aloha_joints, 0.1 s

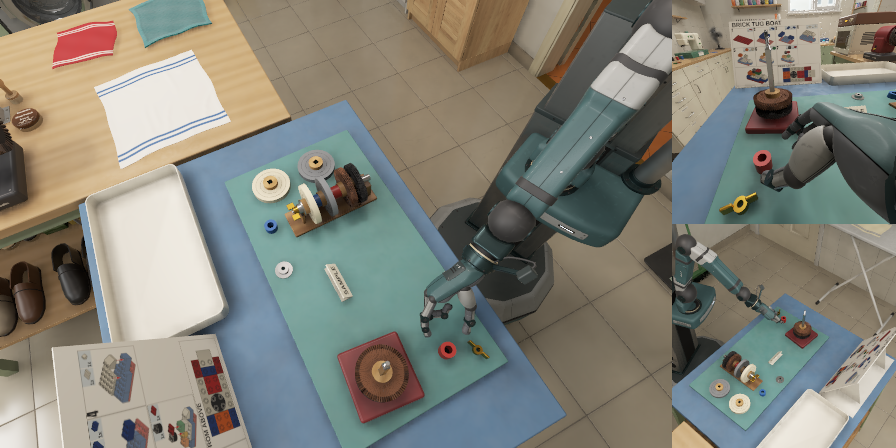R joints 2 5 129 -9 57, 595 16 924, 48 49 -73, 72 -70 0, 38, tips 15 10 124, 15 83 125, 7 43 74. Torso joints 468. Base. Camera 820 -22 1647, -31 -34 -89, -67 74 -4
[0.038, 0.089, 2.253, -0.149, 0.998, 0.40, 0.015, 0.010, 0.124, 0.015, 0.083, 0.125, 0.007, 0.043, 0.074, 0.468, 0.000, 0.000, 0.000]

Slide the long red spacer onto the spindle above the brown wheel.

[0.024, 0.133, 2.237, -0.177, 0.996, 0.33, 0.015, 0.014, 0.124, 0.015, 0.079, 0.125, 0.007, 0.043, 0.074, 0.468, 0.000, 0.000, 0.000]
